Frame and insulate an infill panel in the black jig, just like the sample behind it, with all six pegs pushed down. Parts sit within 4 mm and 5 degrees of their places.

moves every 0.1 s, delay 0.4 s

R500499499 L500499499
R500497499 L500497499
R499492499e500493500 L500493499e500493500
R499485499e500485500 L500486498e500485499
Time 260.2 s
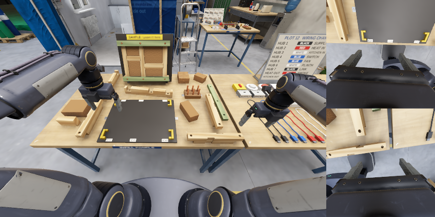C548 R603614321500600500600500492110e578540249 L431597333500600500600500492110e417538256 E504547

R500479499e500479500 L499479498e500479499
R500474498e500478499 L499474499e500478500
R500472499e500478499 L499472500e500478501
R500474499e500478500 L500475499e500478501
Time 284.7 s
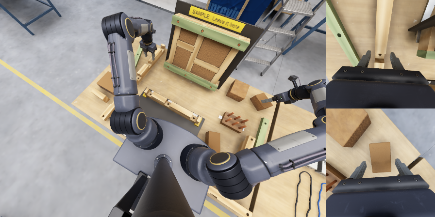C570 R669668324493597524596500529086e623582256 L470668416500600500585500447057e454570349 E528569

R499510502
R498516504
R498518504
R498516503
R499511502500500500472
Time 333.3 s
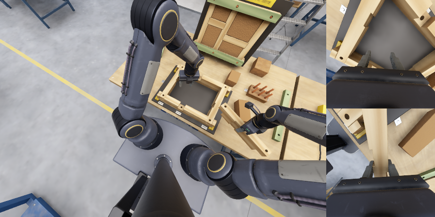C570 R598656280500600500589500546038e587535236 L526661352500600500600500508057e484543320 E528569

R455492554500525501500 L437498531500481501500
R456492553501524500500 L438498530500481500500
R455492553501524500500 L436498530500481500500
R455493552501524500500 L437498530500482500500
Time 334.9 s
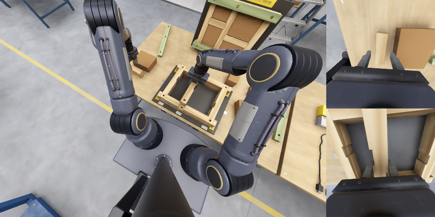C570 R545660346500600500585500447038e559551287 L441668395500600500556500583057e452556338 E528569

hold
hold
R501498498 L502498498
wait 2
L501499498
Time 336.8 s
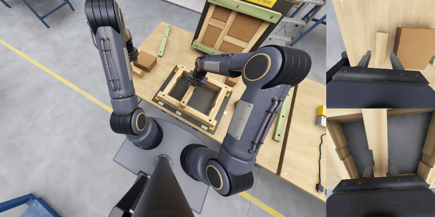C570 R545667345501600501585500447038e558554289 L442668395500600500557500582057e452555338 E528569

R503502503
R503502503500500500500
R502502501499500501500
R501503499
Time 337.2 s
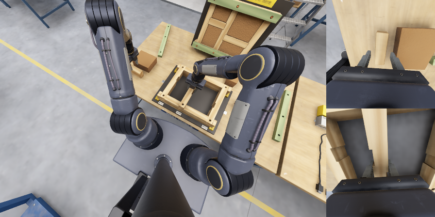C570 R545671345502600503585500447038e557555291 L442668395500600500557500582057e452555338 E528569

R500505499499500501500
R500510499
R500512499
R500515499
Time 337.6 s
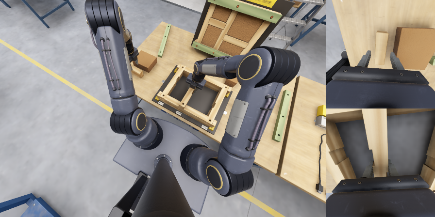C570 R546672346501600502584500447038e558556292 L442668395500600500557500582057e452555338 E528569

R501515500
R502510499
hold
hold
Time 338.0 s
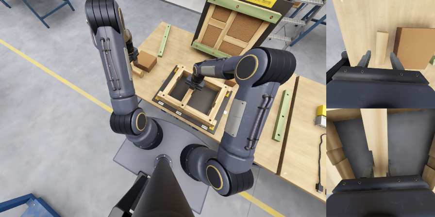C570 R545675346501600502585500447037e558559294 L442668395500600500557500582057e452556339 E528569

hold
L500506499
L500514498
R500499499 L500522498
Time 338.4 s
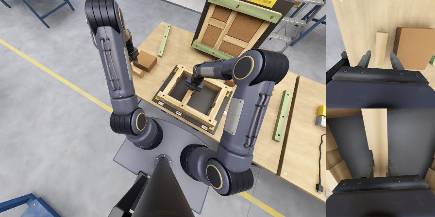C570 R545679345500600500585500447038e558561295 L442668395500600500557500582057e452555338 E528569

L501526498
L501523498
R500500499500500500513 L500515498500500500469
L500506499
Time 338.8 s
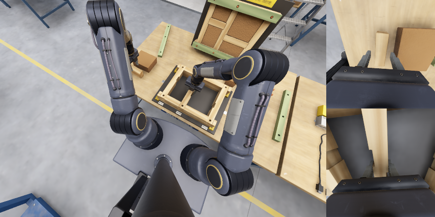C570 R545679345500600501585500447038e558561295 L442672395500600500557500582057e452558341 E528569

hold
L501499499
hold
hold
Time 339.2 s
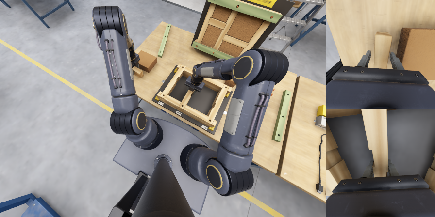C570 R545679345500600500585500447038e558561295 L442681394500600500557500582057e452563344 E528569

R501498499 L500498499500500500490
R501492499 L500492499500500500490
R500484499 L502484498
R500476498 L513474494
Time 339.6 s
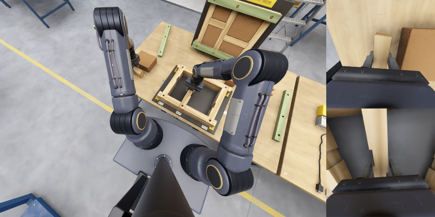C570 R545679345500600500585500447051e558561295 L442681394500600500557500582038e452563344 E528569

R502471496 L527468489
R513469488 L542469485
R525469477 L553474481500499500500
R539474466500499500500 L559480478
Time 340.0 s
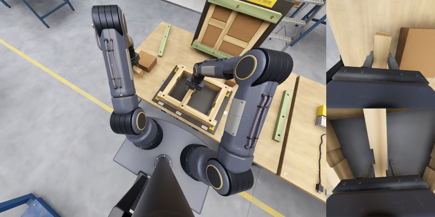C570 R545674345500600500585500447051e558558292 L444676393500600500557500582038e453559341 E528569

R547479459 L561482478500499500500
R551484454500499500500 L560483478
R551485454500498500500 L560483478500499500500
R553485453 L562483477
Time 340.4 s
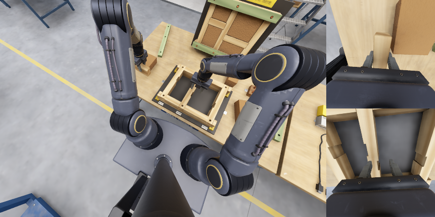C570 R555661337500600501585500448051e565547281 L464665386500600500556500583038e463549332 E528569

R552486454499499500500 L561483478
R551487454499499500500 L560484478500499499500
R551486454 L560484478
R552486454499498499500 L560484478500499500500
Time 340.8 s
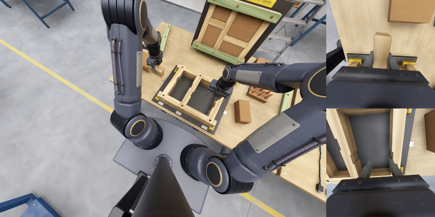C570 R576655318500600501586501449051e576539263 L489658377500600500555500584038e475543324 E528569

R551486455 L559487479
R548487457 L555494480500499500500
R542488462500499500500 L544503484
R530491472 L526512490
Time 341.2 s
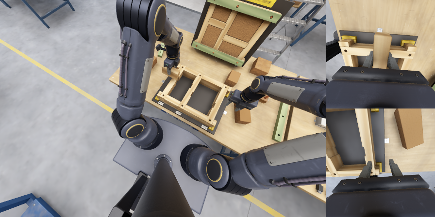C570 R594650302500600501587501450051e582535249 L511652370500600500554500584038e483541319 E528569

R518494482 L510517496
R508497492 L501517499
L498514500
L498507499
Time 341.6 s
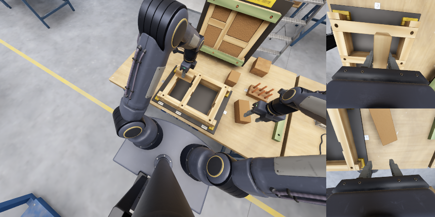C570 R613645285500600501588501452051e584533235 L532652362499600500553500585038e494543313 E528569

hold
L499499500
L499499500
hold
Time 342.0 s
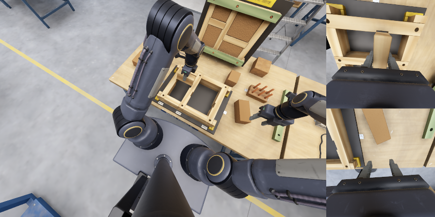C570 R617644281500600501588500453051e584533232 L533659362500600500553500585038e499547315 E528569

hold
hold
hold
R498499500 L497499500
R497499501
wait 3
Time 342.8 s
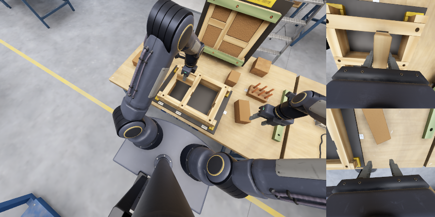C570 R617644282500600500588500453051e584533232 L533659362500600500553500585038e499547315 E528569

L499505500499500499500
R499499499 L500509500499501498500
L499510500499501498500
L499507499
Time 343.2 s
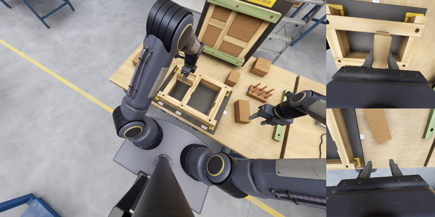C570 R616644282500600500588500453051e584533232 L533659362500600500553500585038e498547315 E528569

L499508500
L499510499
L499516499
L499521499
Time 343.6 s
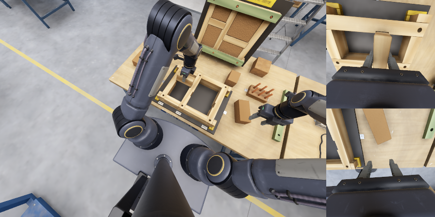C570 R616644282500600500588500453051e584533232 L533663362502600499554500584038e498548318 E528569

L499525499
L499523500
L499519500e504513510
L499513500e502509508
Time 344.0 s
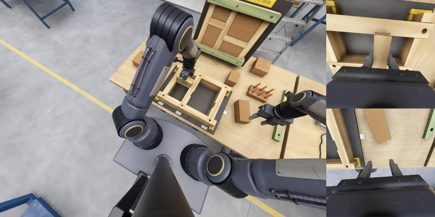C570 R616644282500600500588500453051e584533232 L533669362502600499554500584038e501552321 E528569

L499506500
hold
hold
hold
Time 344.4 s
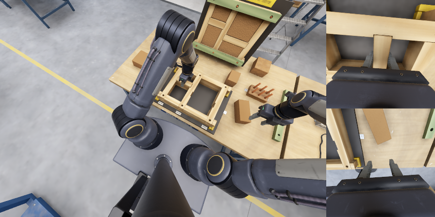C570 R616644282500600500588500453051e584533232 L533678362502600499554500584038e503557324 E528569

L499501499500500500513
hold
hold
hold
hold
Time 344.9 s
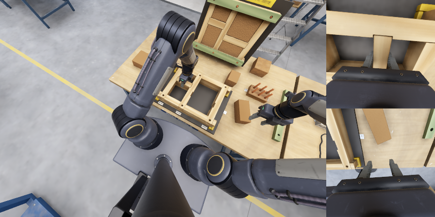C570 R616644282500600500588500453051e584533232 L533678362501600499553500584038e504557324 E528569

hold
R499499499 L499498499
L499492500
L499485500
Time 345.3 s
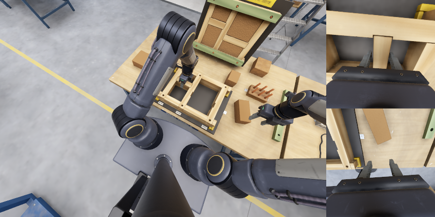C570 R616644282500600500588500453051e584533232 L533679362501600499553500584051e504558324 E528569

L499478499
L497473499500501499500
L486469499500508500500
L472469500500517500500
L458472499500526500500
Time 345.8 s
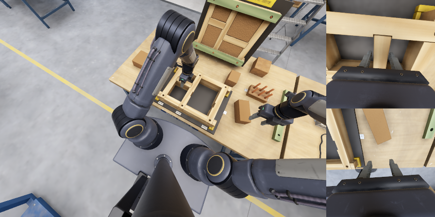C570 R616644282500600500588500453051e584533232 L533676362501600499554500584051e503556323 E528569

L449477499500532500500
L446481498500535501500
L444483498500536501500
L445484498500535501500
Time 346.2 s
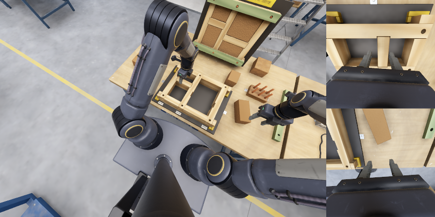C570 R616644282500600500588500453051e584533232 L525662362502600499567500574051e489545320 E528569

L444484499501535500500
L445484499501536500500
L446484498500535500500
L448484498500534501500
